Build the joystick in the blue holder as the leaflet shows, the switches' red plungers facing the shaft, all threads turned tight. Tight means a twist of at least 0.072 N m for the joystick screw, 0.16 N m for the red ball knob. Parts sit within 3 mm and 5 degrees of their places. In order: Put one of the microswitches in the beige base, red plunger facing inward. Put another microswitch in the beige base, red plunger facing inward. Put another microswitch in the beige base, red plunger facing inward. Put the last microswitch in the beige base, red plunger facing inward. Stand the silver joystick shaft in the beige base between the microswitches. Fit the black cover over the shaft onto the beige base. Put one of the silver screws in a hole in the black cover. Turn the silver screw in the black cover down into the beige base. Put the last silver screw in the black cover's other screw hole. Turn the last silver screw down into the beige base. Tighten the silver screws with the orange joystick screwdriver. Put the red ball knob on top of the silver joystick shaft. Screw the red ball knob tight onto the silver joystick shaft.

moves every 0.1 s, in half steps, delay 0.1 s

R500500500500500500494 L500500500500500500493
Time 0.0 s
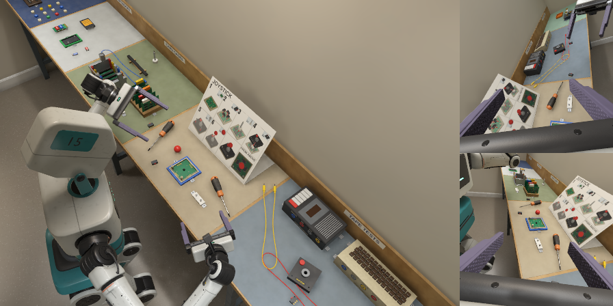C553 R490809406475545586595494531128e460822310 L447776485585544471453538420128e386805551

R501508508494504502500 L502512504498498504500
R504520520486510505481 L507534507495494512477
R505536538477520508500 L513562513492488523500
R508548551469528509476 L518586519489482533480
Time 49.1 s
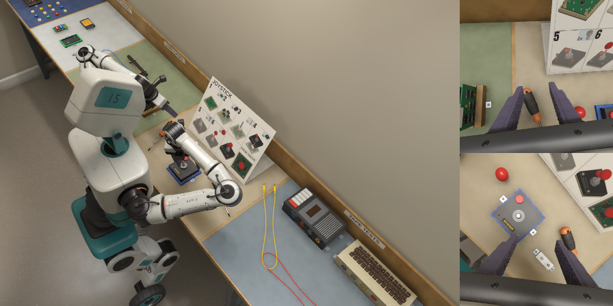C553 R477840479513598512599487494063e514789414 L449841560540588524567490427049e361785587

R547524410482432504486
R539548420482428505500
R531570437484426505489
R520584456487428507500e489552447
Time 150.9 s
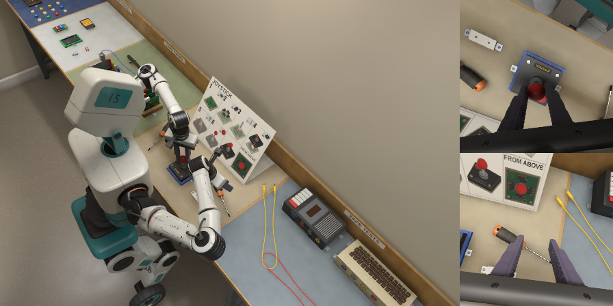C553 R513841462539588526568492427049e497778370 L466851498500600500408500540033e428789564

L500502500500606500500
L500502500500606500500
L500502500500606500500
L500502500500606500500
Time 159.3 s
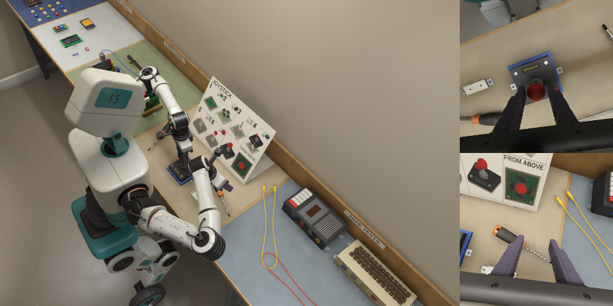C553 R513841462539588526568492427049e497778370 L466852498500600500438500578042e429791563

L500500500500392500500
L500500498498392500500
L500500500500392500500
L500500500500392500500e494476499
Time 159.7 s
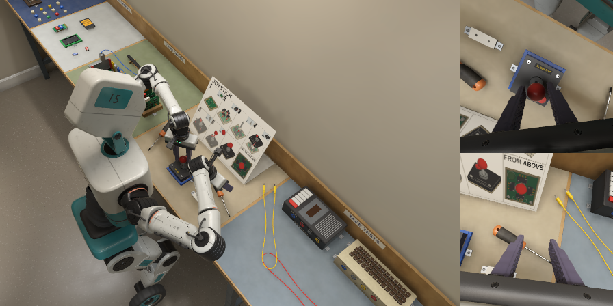C553 R513841462539588526568492427049e497778370 L466852498500600500400500508042e429788563

L500500500500392500500
L500500500500392500500
L500500500500392500500
L500498500500392500500
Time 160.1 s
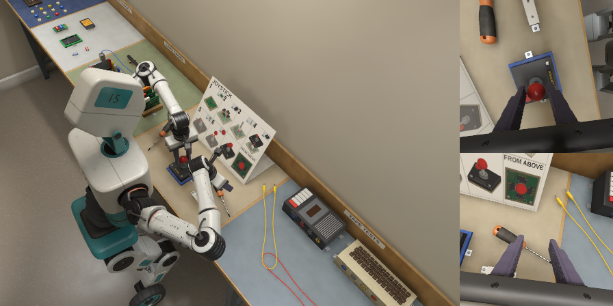C553 R513841462539588526568492427049e497778370 L466852498499600500419500441042e428784563

L500498500500392498500
L500500500500392498500e490470495
L500500500500394500500
L500500500500394500500
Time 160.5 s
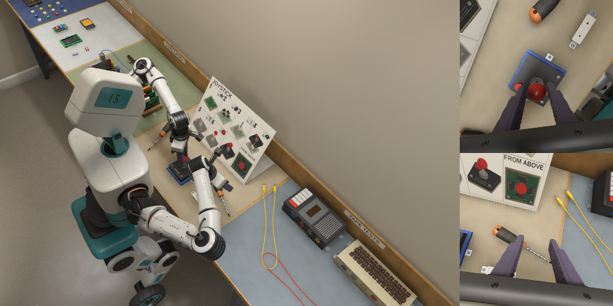C553 R513841462539588526568492427049e497778370 L466851498500600500487500401042e426779562

L500500500500392500500
L498500500500392500500
L500500500500392500500
L500500500500392500500e491466485
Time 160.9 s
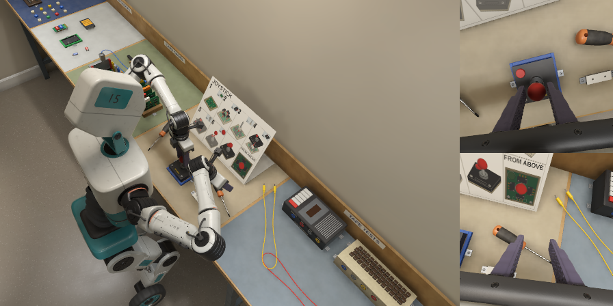C553 R513841462539588526568492427049e497778370 L466851498500600500563500422042e424773560

L502498500500392500500
L500498500500392500500
L500500500500392500500
L500500500500400500484
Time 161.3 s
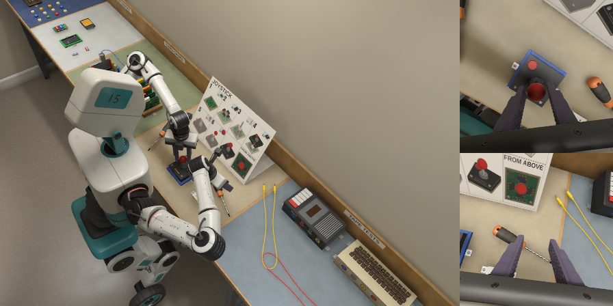C553 R513841462539588526568492427049e497778370 L466851498500600500600500493042e422766557

L500500500500432500500
L500500500500468500500
L500500500500490500500
hold
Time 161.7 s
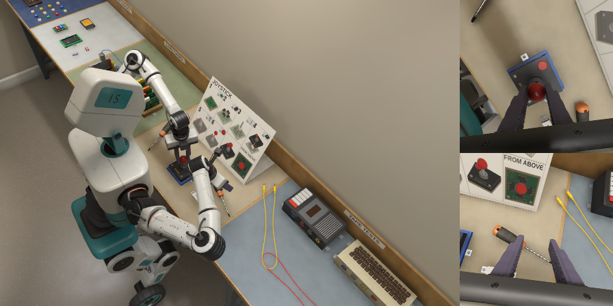C553 R513841462539588526568492427049e497778370 L466851498500600500594500535033e421762554

hold
L500500500500546500500
L500500500500590500500
L500500500500606500500
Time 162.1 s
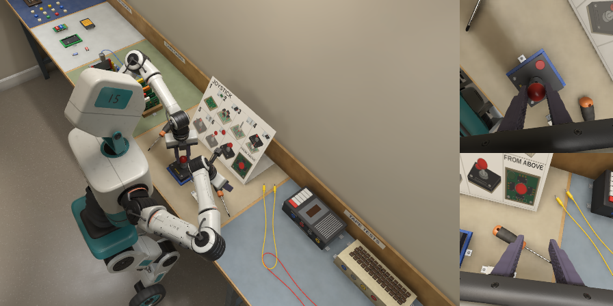C553 R513841462539588526568492427049e497778370 L466851498500600500600500502033e422765556

L500500500500608500500
L500500500500608500500
L498500500500608500500
L498500500500608500500
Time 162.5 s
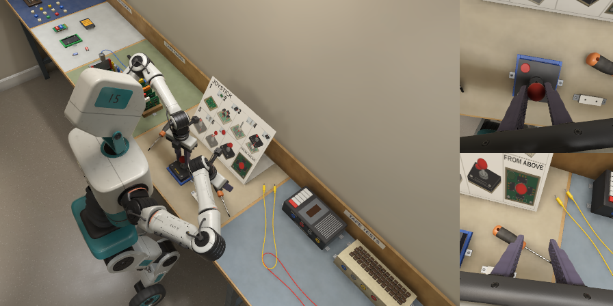C553 R513841462539588526568492427049e497778370 L466851498500600500571500429033e424772560

L498500500500608502500e509524507
L500500500500608502500
L500500500500608500500
L500500500500608500500
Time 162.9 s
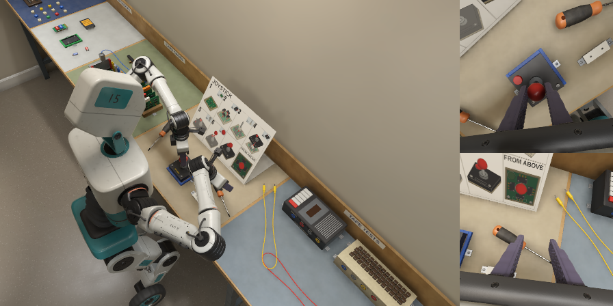C553 R513841462539588526568492427049e497778370 L466851498500600500507500400033e425776561

L500500500500608500500
L500502500500608500500
L500502500500608500500
L500502500500608500500e504518504
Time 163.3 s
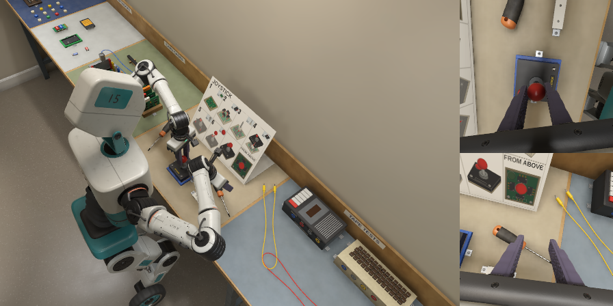C553 R513841462539588526568492427049e497778370 L466851498500600500433500426033e427782563

L500502500500608500500
L500502500500608500500
L500502500500610500500
L500502500500610500500
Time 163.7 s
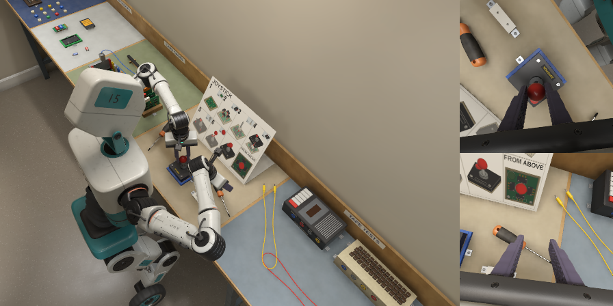C553 R513841462539588526568492427049e497778370 L466851498500600500400500498033e428787563

L500502500500608500500
L500502500500608502500
L500502500500608502500e504512500
L500502500500608500500
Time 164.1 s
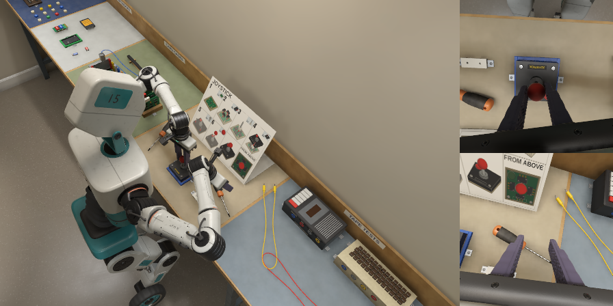C553 R513841462539588526568492427049e497778370 L466851498500600500430500572033e429792563

L500502500500608500500
L500502500500608500500
L500502500500608500500
L500502500500608500500
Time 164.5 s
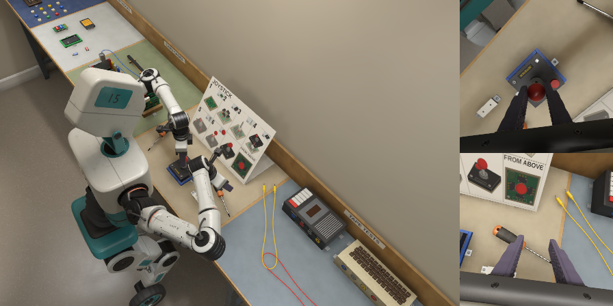C553 R513841462539588526568492427049e497778370 L466851498500600500514500599033e430796564

L500502500500602500510
L500502500500570500509
L500502500500532500500
L500500500500510500500
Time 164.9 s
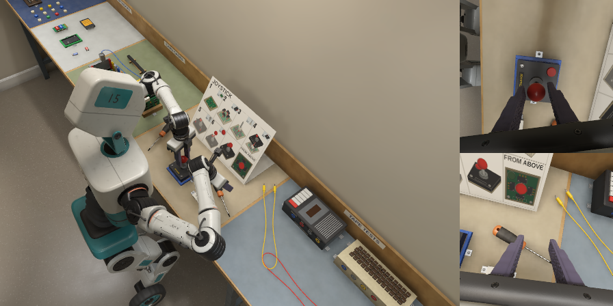C553 R513841462539588526568492427049e497778370 L466852498500600500562500578043e431798563

L500498500500494500500
L500498500500454500500
L500500500500414500500
L500500500500394500500e496480500
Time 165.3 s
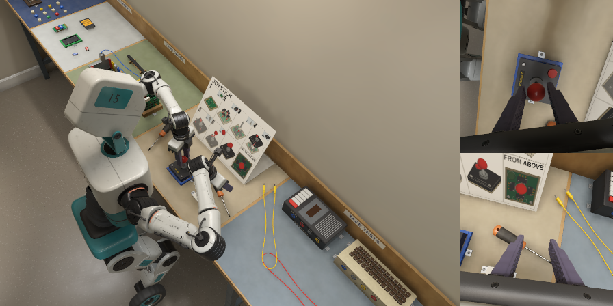C553 R513841462539588526568492427049e497778370 L466852498500600500534500594042e430797563

L500500500500390500500
L500500500500390500500
L500500500500392500500
L500500500500392500500
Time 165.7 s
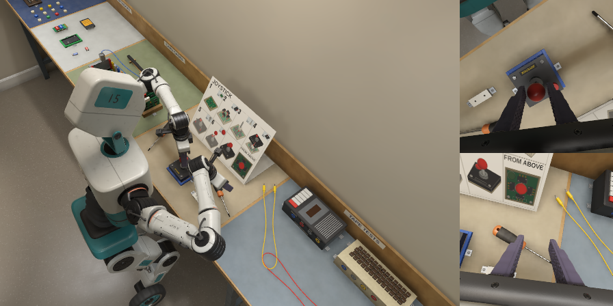C553 R513841462539588526568492427049e497778370 L466852498500600500464500593042e430794563

L500500500500390500500
L500500500500390500500e494478501
L500500500500390500500
L500500500498392500500
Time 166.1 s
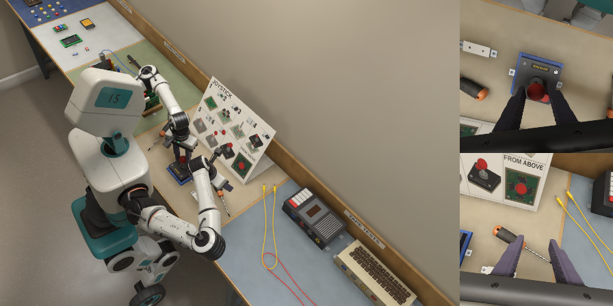C553 R513841462539588526568492427049e497778370 L466852498500600500407500537042e429790563

L500500500498392500500
L500500500500390500500
L500500500502390500500
L500500498500392500500e494472495
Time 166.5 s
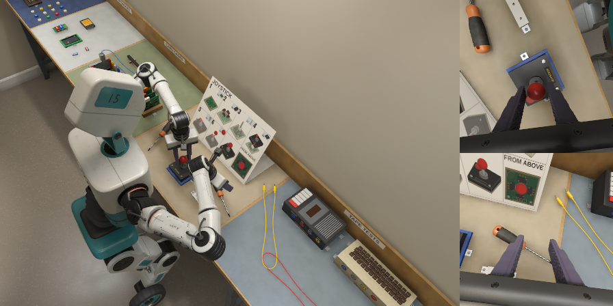C553 R513841462539588526568492427049e497778370 L466852498500600500410500457042e428786563

L500500500500392500500
L500498500500390500500
L500500500500390500500
L500500500500392500500
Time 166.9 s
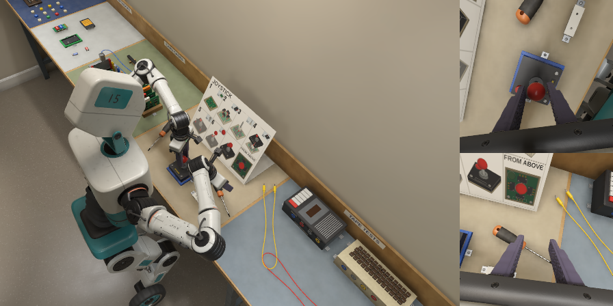C553 R513841462539588526568492427049e497778370 L466852498500600500481500402042e426780562

L500500500500392500500
L500500500502390500500
L500500500500390500500e491466487
L500500500500392500500
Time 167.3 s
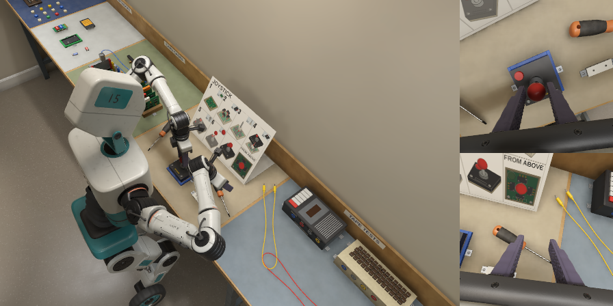C553 R513841462539588526568492427049e497778370 L466852498500600500559500419042e424774560

L500500500500392500500
L500500500500390500500
L500498500500398500484
L500500500500432500500
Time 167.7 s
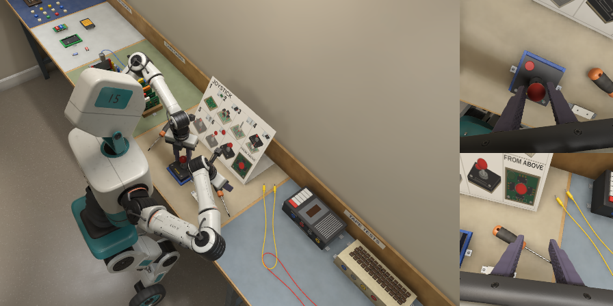C553 R513841462539588526568492427049e497778370 L466852498500600500599500486042e422767557

L500500500502468500500
L500500500500490500500
L500500500500498500500
hold
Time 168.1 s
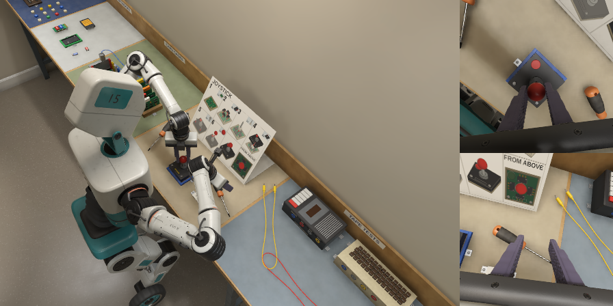C553 R513841462539588526568492427049e497778370 L466852498500600500600500500033e422766557

hold
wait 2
L500500500500546500500
L500500500500592500500
L500500500500608500500
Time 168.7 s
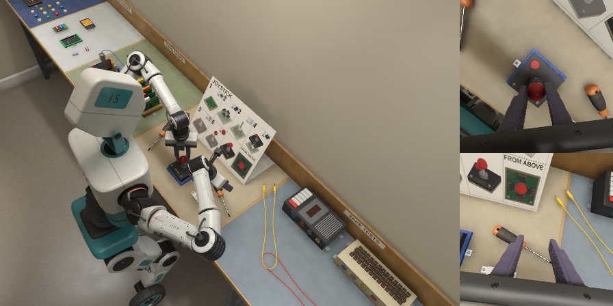C553 R513841462539588526568492427049e497778370 L466852498500600500597500477033e423769558

L500500500500610500500
L498502500500610500500
L498502500500610500500
L500502500500610502500
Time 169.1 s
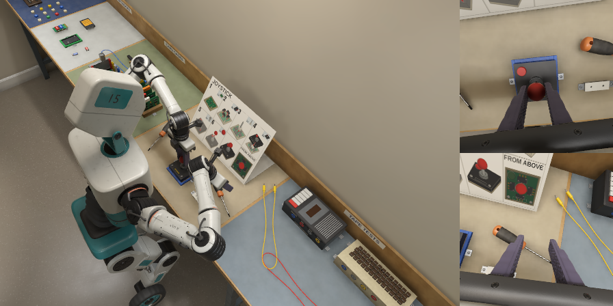C553 R513841462539588526568492427049e497778370 L466852498501600500558500418033e425774560

L500502502500610502500
L500502502500610500500e506520503
L500502502500610500500
L500502500500610500500
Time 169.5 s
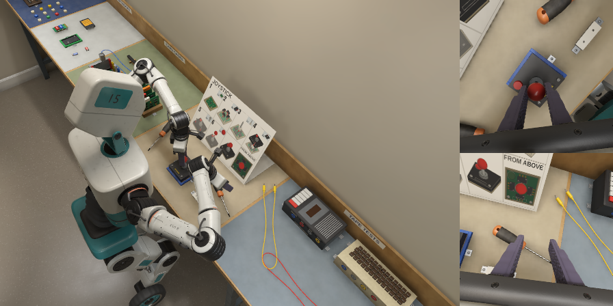C553 R513841462539588526568492427049e497778370 L466852498500600500469500405033e426781562

L500502500500612500500
L500502500500612500500
L500502500500610500500
L500502500500610500500
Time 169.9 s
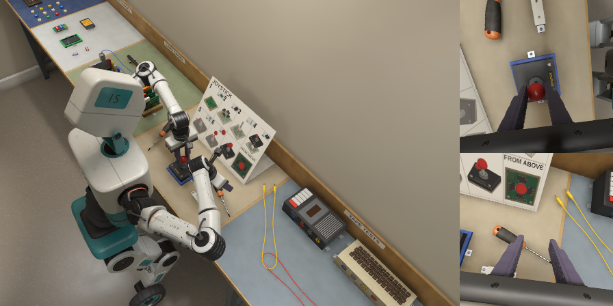C553 R513841462539588526568492427049e497778370 L466852498500600500413500450033e428785563

L500502500500610500500
L500502500500610500500e504512500
L500502500500612500500
L500502500500614500500
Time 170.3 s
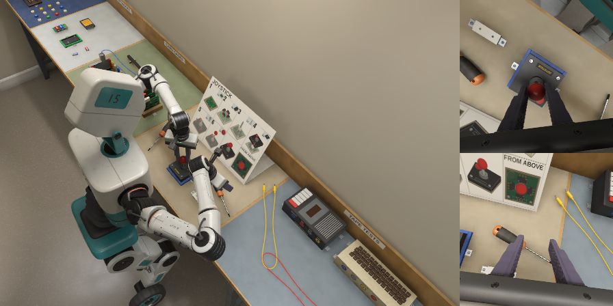C553 R513841462539588526568492427049e497778370 L466852498500600500408500538034e429790564

L498502500500612500500
L498500500500612500500
L500500500500614500500
L500500500500614500500
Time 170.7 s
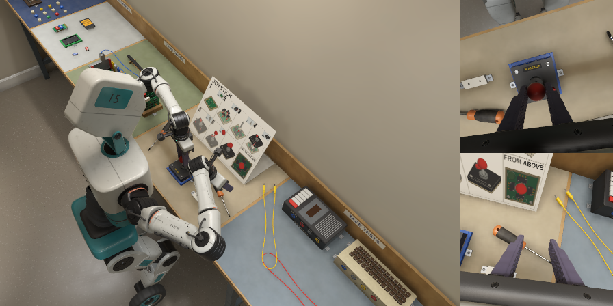C553 R513841462539588526568492427049e497778370 L466852498500600500466500594034e430795564

L500502500500614500500
L500502500500612500500
L500500500500606500500
L500500500500568500500
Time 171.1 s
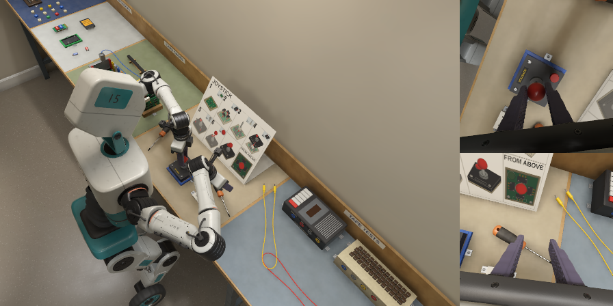C553 R513841462539588526568492427049e497778370 L466852498500600499537501593034e431798563

hold
hold
hold
L500500500500484498504e496488502
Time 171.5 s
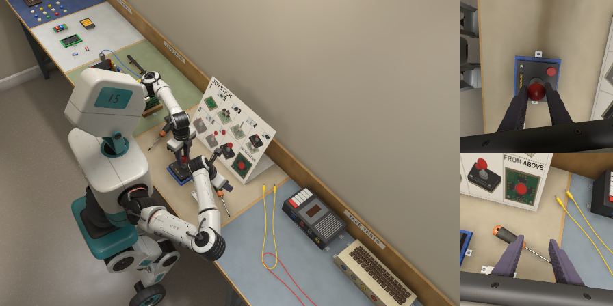C553 R513841462539588526568492427049e497778370 L466852498499600500562501578033e431799563

L500500500502468498500
L500500500500474500500
hold
L500500502500498500500
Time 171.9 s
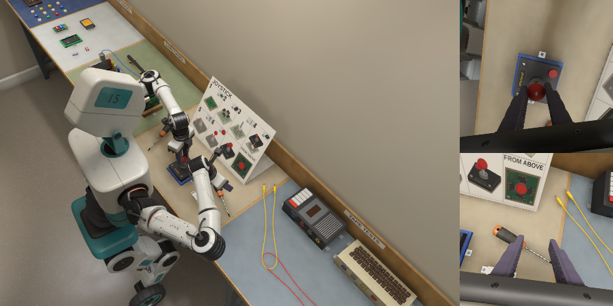C553 R513841462539588526568492427049e497778370 L466852498500600500549500587033e430797563

hold
hold
L500500500
hold
hold
L500500500500500500510
L500500500500500500509
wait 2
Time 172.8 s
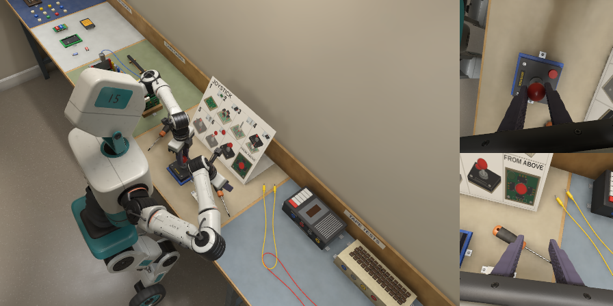C553 R513841462539588526568492427049e497778370 L466852498500600500548500588033e430797563

hold
hold
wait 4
L500488500
L500468500
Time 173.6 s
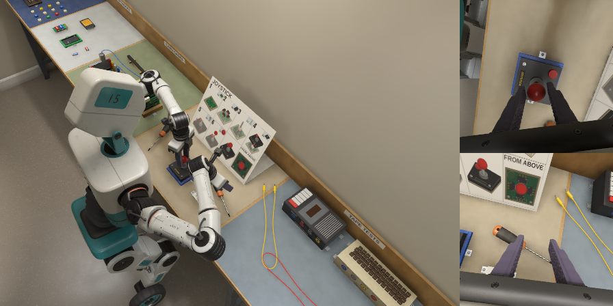C553 R513841462539588526568492427049e497778370 L466851498500600500548500588042e430796563

L500450504502488496500e490456501
L501438508501466492500e478432504
L498440520501446486503e465436515
L493450537500434480500
